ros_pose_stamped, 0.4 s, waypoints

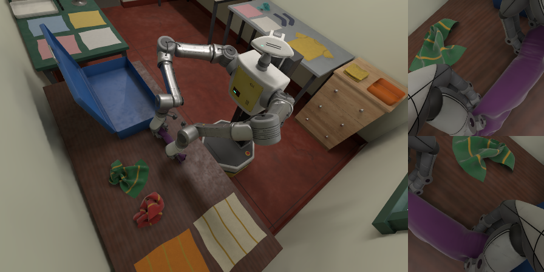R 648 -79 834, -35 3 -93, 93 7 -35, 20, tips 16 33 134, 27 72 136, 7 67 134, -11 46 60. L 651 74 835, -33 -1 -95, -91 28 31, 4, tips 17 -43 134, 25 -64 135, 6 -61 134, -11 -45 64. Base. Camera 905 474 1776, -40 -36 -84, -81 58 14
right_pose: {position: {x: 0.6475, y: -0.0788, z: 0.8338}, orientation: {x: -0.674, y: -0.717, z: 0.113, w: 0.141}}
right_gripper: {position: 0.0204}
right_thumb: {thumb_x: 0.0156, thumb_y: 0.0326, thumb_z: 0.1343}
right_index: {index_x: 0.0267, index_y: 0.0717, index_z: 0.1357}
right_middle: {middle_x: 0.0067, middle_y: 0.0666, middle_z: 0.1341}
right_ring: {ring_x: -0.0108, ring_y: 0.0464, ring_z: 0.0600}
left_pose: {position: {x: 0.6509, y: 0.0741, z: 0.8352}, orientation: {x: 0.594, y: -0.787, z: -0.097, w: 0.134}}
left_gripper: {position: 0.0037}
left_thumb: {thumb_x: 0.0173, thumb_y: -0.0425, thumb_z: 0.1336}
left_index: {index_x: 0.0251, index_y: -0.0640, index_z: 0.1352}
left_middle: {middle_x: 0.0064, middle_y: -0.0609, middle_z: 0.1345}
left_ring: {ring_x: -0.0106, ring_y: -0.0454, ring_z: 0.0642}
base: {forward: 0.0000, left: 0.0000, turn_left: 0.000}

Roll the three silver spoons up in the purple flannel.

right_pose: {position: {x: 0.6624, y: -0.0783, z: 0.8251}, orientation: {x: -0.674, y: -0.717, z: 0.112, w: 0.140}}
right_gripper: {position: 0.0055}
right_thumb: {thumb_x: 0.0164, thumb_y: 0.0417, thumb_z: 0.1323}
right_index: {index_x: 0.0254, index_y: 0.0645, index_z: 0.1341}
right_middle: {middle_x: 0.0067, middle_y: 0.0656, middle_z: 0.1343}
right_ring: {ring_x: -0.0107, ring_y: 0.0465, ring_z: 0.0599}
left_pose: {position: {x: 0.6644, y: 0.0736, z: 0.8263}, orientation: {x: 0.594, y: -0.787, z: -0.096, w: 0.133}}
left_gripper: {position: 0.0006}
left_thumb: {thumb_x: 0.0173, thumb_y: -0.0455, thumb_z: 0.1326}
left_index: {index_x: 0.0247, index_y: -0.0613, index_z: 0.1343}
left_middle: {middle_x: 0.0063, middle_y: -0.0601, middle_z: 0.1337}
left_ring: {ring_x: -0.0105, ring_y: -0.0454, ring_z: 0.0643}
